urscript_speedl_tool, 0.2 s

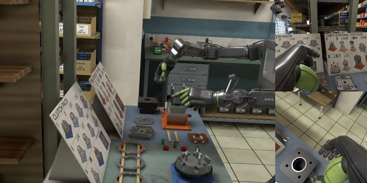R 139 433 1800, -29 90 -33, -26 25 93, 50, tips 14 14 124, 21 79 125, 4 80 125, -12 80 122, -27 82 109. L 209 396 1282, -46 63 63, 86 48 15, 67, tips 15 9 124, 15 -103 125, 6 -43 74, -10 -40 66, -21 -39 60. Base. Camera 611, 1 27 96, 100 -5 0

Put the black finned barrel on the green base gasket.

speedl(in_tool([0.069, 0.096, 0.185, 0.05, -0.24, 0.54]), a=5) # right
rq_move(121) # right
set_thumb([0.000, 0.000, 0.000]) # right
set_index([0.000, 0.000, 0.000]) # right
set_middle([0.000, 0.000, 0.000]) # right
set_ring([0.000, 0.000, 0.000]) # right
set_little([0.000, 0.000, 0.000]) # right
speedl(in_tool([0.000, 0.000, 0.000, 0.00, 0.00, 0.00]), a=5) # left
rq_move(77) # left
set_thumb([0.000, 0.000, 0.000]) # left
set_index([0.000, 0.000, 0.000]) # left
set_middle([0.000, 0.000, 0.000]) # left
set_ring([0.000, 0.000, 0.000]) # left
set_little([0.000, 0.000, 0.000]) # left
set_base([0.000, 0.000, 0.00])
